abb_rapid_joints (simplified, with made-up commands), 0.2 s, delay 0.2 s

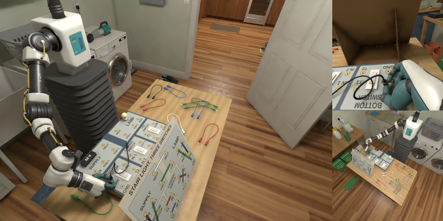R joints 27 40 57 81 -58 -3, 553 -448 51, 18 67 -72, 96 -26 -1, 1, tips 19 35 106, 19 58 106, 7 44 64, -10 41 57, -22 41 52. Torso joints 446. Base. Camera 913 -710 830, -29 68 -67, 91 41 3
MoveAbsJ [27.1,40.3,57.3,80.8,-57.6,-3.3], v10, fine, tool0;
g_MoveTo 1.0;
Set_thumb [19.3,34.9,105.7];
Set_index [19.3,57.8,106.4];
Set_middle [6.7,44.1,63.8];
Set_ring [-9.7,41.2,57.2];
Set_little [-21.6,40.9,52.1];
Set_torso [445.6];
Set_base [0.0,0.0,0.0];

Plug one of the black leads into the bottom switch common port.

MoveAbsJ [27.0,39.6,56.5,80.4,-57.5,-3.9], v40, fine, tool0;
g_MoveTo 0.0;
Set_thumb [20.1,54.1,94.5];
Set_index [22.1,39.9,95.3];
Set_middle [6.7,45.1,62.5];
Set_ring [-10.6,42.2,56.0];
Set_little [-21.7,42.0,50.9];
